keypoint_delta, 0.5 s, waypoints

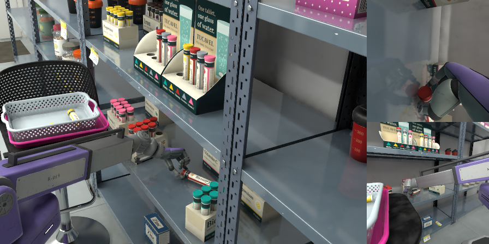R 27 963 1450, 60 69 -40, 55 0 84, 15, tips 15 23 122, 15 68 123, 6 36 87, -8 31 78, -18 32 71. Camera 982, 1 45 89, 100 -2 0

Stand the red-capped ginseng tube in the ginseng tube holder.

R500500500508500512492500488t501512496i502489498m500498496r500499496l501499497
